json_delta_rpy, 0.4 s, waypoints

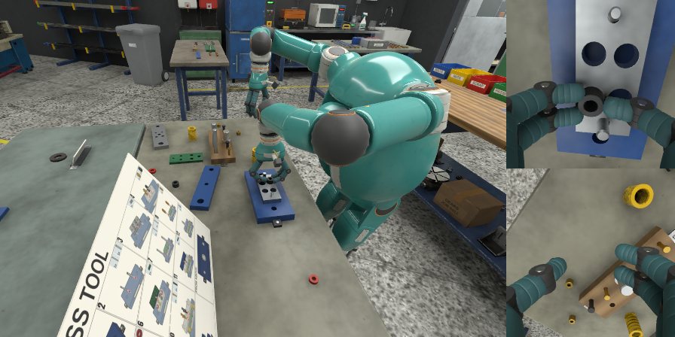R 345 -180 169, 0 0 -100, 71 71 0, 45, tips 0 -32 146, 12 31 147, -12 30 146. L 356 98 45, -8 1 -100, 100 0 -8, 15, tips 0 19 129, 12 -13 130, -12 -13 131. Base. Camera 552 735 553, -17 -80 -57, -98 19 3

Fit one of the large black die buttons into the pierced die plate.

{"right": {"position": {"x": -0.3, "y": 0.4, "z": 0.1}, "rotation": {"roll": 0.3, "pitch": -0.1, "yaw": 0.0}, "grip": 0.36, "thumb": {"thumb_x": 0.0, "thumb_y": -0.1, "thumb_z": 0.4}, "index": {"index_x": 0.0, "index_y": -0.1, "index_z": 0.1}, "middle": {"middle_x": 0.0, "middle_y": -0.5, "middle_z": -0.2}}, "left": {"position": {"x": 0.2, "y": -0.1, "z": 11.6}, "rotation": {"roll": -0.2, "pitch": -1.0, "yaw": 0.0}, "grip": 0.05, "thumb": {"thumb_x": 0.0, "thumb_y": -5.5, "thumb_z": 0.9}, "index": {"index_x": 0.0, "index_y": 3.1, "index_z": 0.9}, "middle": {"middle_x": 0.0, "middle_y": 3.5, "middle_z": -0.1}}, "base": {"forward": -0.5, "left": -0.2, "turn_left": 0.0}}
